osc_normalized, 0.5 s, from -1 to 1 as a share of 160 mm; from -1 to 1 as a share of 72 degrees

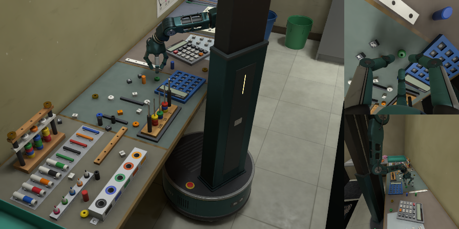R 225 190 71, 0 1 -100, -87 -50 0, 37, tips 0 -27 153, 23 13 152, -23 13 152. Base. Camera -1043 999 1008, 63 -45 -63, -58 -82 0

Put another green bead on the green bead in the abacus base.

[-0.004, 0.003, -0.097, -0.005, -0.001, 0.000, 0.51, 0.000, 0.000, 0.000, 0.000, 0.000, 0.000, 0.000, 0.000, 0.000, 0.000, 0.000, 0.000]
